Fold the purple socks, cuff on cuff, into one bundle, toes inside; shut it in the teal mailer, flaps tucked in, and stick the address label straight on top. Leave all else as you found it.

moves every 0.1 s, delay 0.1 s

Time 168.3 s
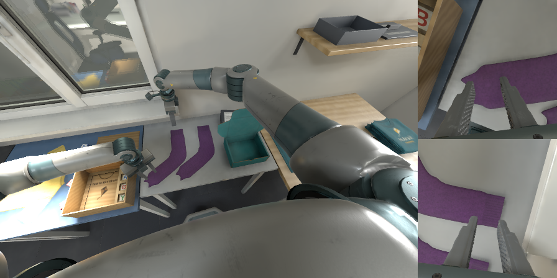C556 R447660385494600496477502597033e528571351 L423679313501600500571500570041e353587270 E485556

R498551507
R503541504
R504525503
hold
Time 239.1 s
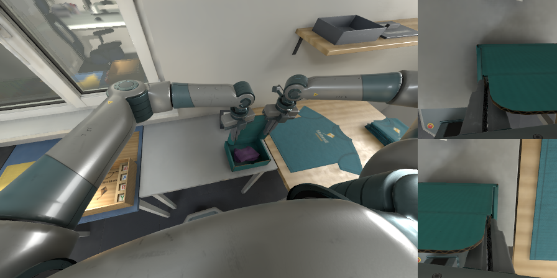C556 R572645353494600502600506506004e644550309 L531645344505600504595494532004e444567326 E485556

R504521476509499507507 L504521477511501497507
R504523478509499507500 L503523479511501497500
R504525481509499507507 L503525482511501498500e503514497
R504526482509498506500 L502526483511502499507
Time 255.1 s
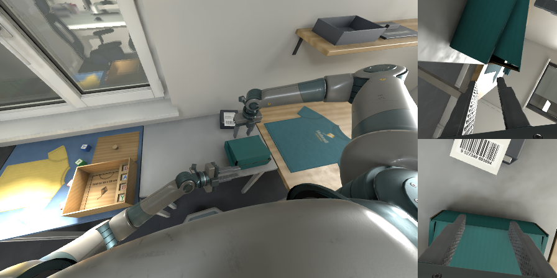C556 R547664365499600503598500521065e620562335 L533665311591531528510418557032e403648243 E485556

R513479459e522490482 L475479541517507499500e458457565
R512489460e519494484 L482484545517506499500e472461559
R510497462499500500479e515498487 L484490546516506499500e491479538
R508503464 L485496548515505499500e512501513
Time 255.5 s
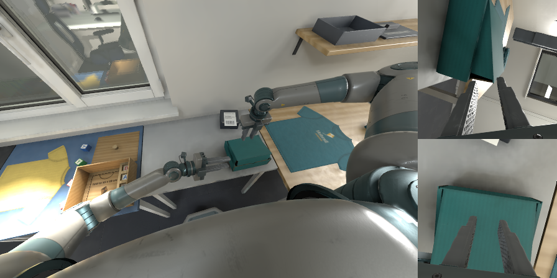C556 R551655352500600503598500521035e628557328 L523657323593525527513409540032e388635260 E485556

R506508467499500500494 L485501549514505499500e526513503
R505514472 L485506553514505498500e534515506
R504521480 L483511560514505499500e539511516
R502525488 L483514567514505499500e545505529
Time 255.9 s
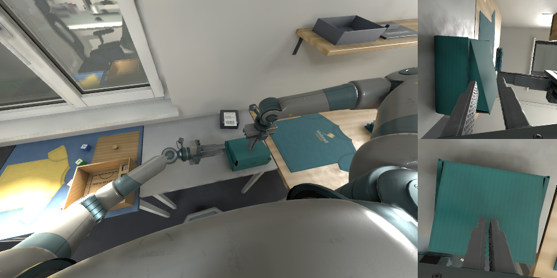C556 R554658340499600503598500521007e632559325 L518658341595519524514404523032e394636264 E485556

R501527493 L486515571513504499500e549497540
R500524495 L493514567511503499500
R500518497500500500504 L500512560508502500500
R500512498500500500504 L506509553506501501500
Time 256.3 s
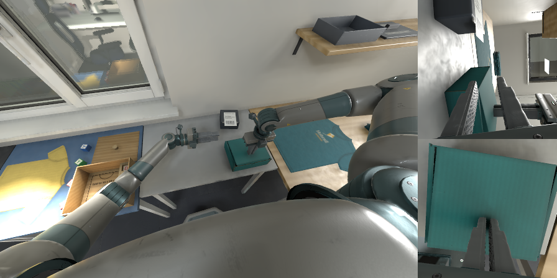C556 R555667337499600502598500521006e631563325 L513663365597513521512401506032e411636276 E485556

R500507498500500500497 L512507544504501501500
L517505535
L514503521
L508501510
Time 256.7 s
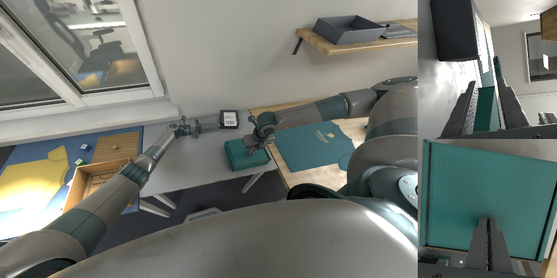C556 R555670337499600503598500521003e631565325 L517666382598511519511401500032e429628293 E485556

hold
hold
hold
hold
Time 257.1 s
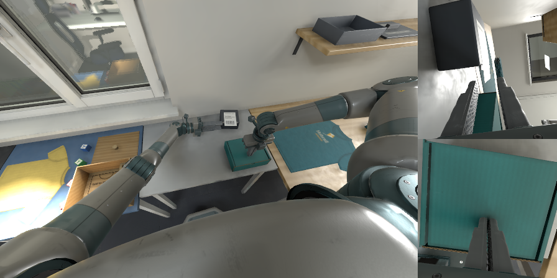C556 R555670337499600503598500521003e631565325 L519666385597512520512401500032e433625296 E485556

hold
L499498498
hold
hold
L500498498
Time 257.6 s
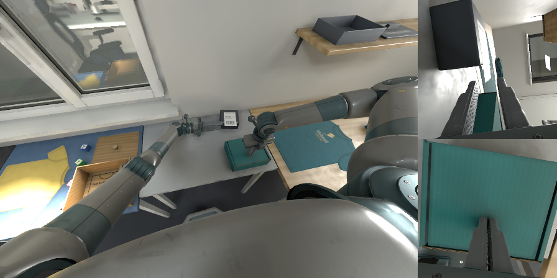C556 R555670337499600503598500521003e631565325 L519666385597512520513401500032e433626295 E485556

hold
hold
R499488500 L508500500
R500476503 L516501501500499500495
R507469511 L523501501
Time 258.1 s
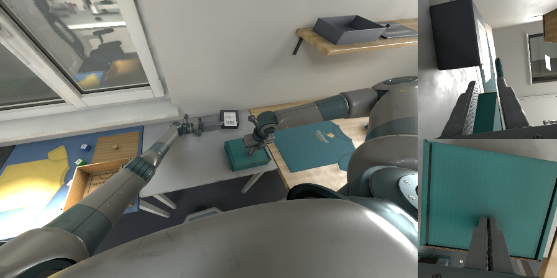C556 R555668337500600502598500521004e631565324 L521666385597512520513401500032e433626295 E485556

R516472517 L523502501501499500495
R523479522500501500500 L521501501
R526484526 L517501502500500500491
R528487527e513488486 L510500501
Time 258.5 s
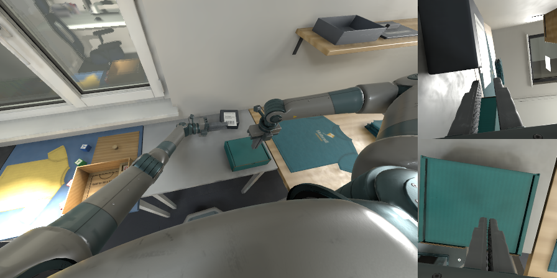C556 R560659343499600502598500521004e635559320 L529668386597512521512401500012e441624297 E485556

R528487527e512488487 L504499500500500500488
R526488524
R522490520 L499497498
R514493513 L499493499495499501500
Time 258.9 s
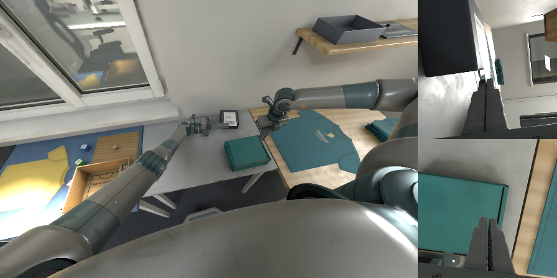C556 R570655353499600502598501520004e640555315 L530668387597512520512401500000e444622299 E485556

R506496506 L499487500491498501500
R501498501 L499480501487498500500e481501499
L498476502486497500500e479498501
L498471501487498500500e477497502
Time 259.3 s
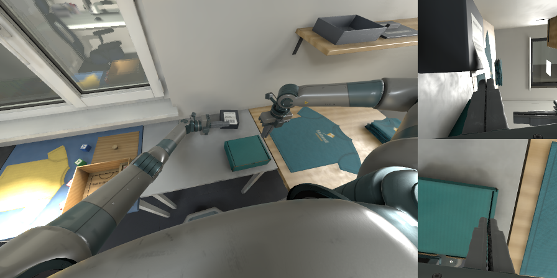C556 R573654355499600502598500520004e641554313 L530663387597515520513401511000e440623298 E485556

L499467500490498500500e478496502
L500467500493499500500
L500471500495499500500
L500481499
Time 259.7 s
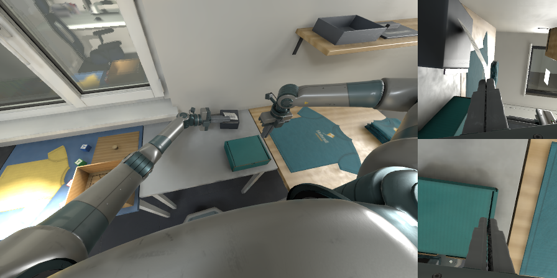C556 R573654355499600502598500520004e641554313 L530653388596518520513404524000e431622298 E485556

L499490499498500499500
hold
hold
hold
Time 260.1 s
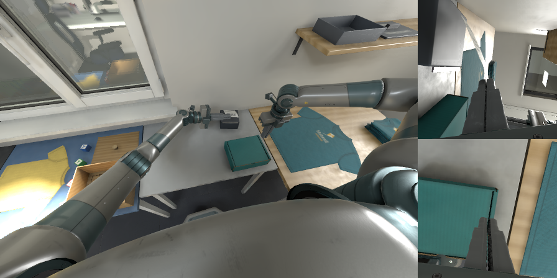C556 R573654355499600502598500520004e641554313 L530649388596518520513404526000e429621299 E485556

L505500484501498500500
L511500468501496500500
L517501452500494500500
L520498445500494499500e472522469
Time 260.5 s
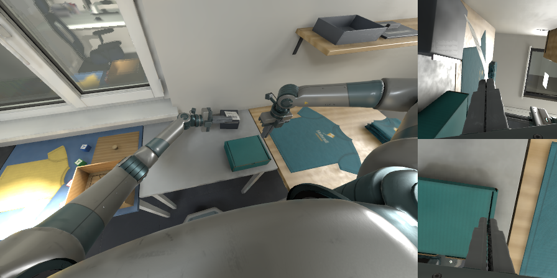C557 R573654355499600502598500520004e641554313 L533650382596518523512404526000e426624295 E485556

L522499441500493499500
L522499442500494499500
L519499450500495499500
L515498461500496499500
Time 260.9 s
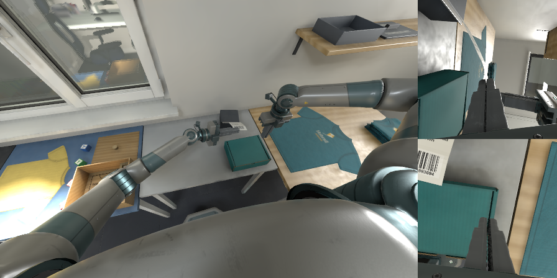C556 R573654355499600502598500520004e641555314 L541650362593518531510404527000e415631286 E485556

L512499467500497499500
L512498467500497499500
L514499462500497499500
L516499457500496499500
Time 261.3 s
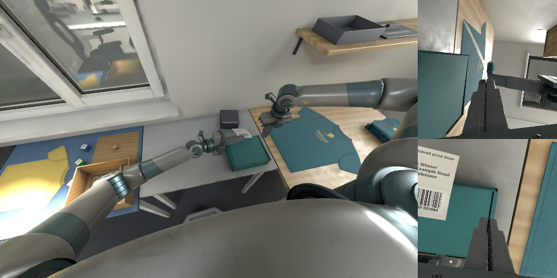C556 R573654355499600502598500520004e641555313 L545651350592517535508404528000e410631283 E485556

R493501498 L515504458499495498500e532545435
R480505498 L511513465498496497500e524533446
R467510498 L507521474497497496500e513518467
R458513498 L503525482e501506486
